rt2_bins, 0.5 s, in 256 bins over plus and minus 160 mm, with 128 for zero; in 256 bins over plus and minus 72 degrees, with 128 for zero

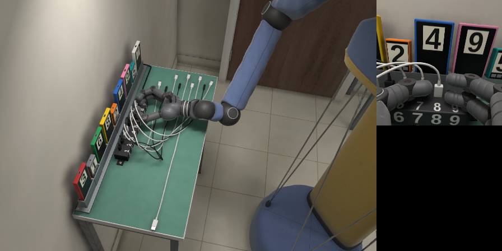R 668 -547 858, 80 -59 -15, -59 -81 2, 20, tips 0 -22 158, 15 20 160, -15 20 160. Base. Camera 896 324 1889, -28 -54 -79, -91 41 4

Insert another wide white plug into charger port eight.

0 117 136 133 128 128 128 224 128 129 129 128 128 128 128 128 128 128 128 128
